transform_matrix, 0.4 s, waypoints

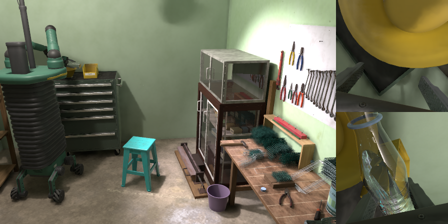R 605 -110 501, 81 -45 -38, 35 -17 92, 55. L 774 159 420, 38 -25 -89, -61 65 -45, 110. Base. Camera -2231 -1429 1021, 94 10 -34, 10 -99 0
right matrix: 0.476 0.346 0.809 0.605 0.879 -0.166 -0.446 -0.110 -0.020 0.923 -0.383 0.501; gripper: 0.055
left matrix: -0.693 -0.614 0.379 0.774 -0.715 0.651 -0.253 0.159 -0.091 -0.446 -0.890 0.420; gripper: 0.110
base: 0.000 0.000 0.000

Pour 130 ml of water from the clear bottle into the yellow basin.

right matrix: 0.476 0.346 0.809 0.605 0.879 -0.165 -0.447 -0.109 -0.021 0.924 -0.382 0.502; gripper: 0.053
left matrix: -0.693 -0.614 0.379 0.774 -0.715 0.651 -0.254 0.159 -0.091 -0.447 -0.890 0.420
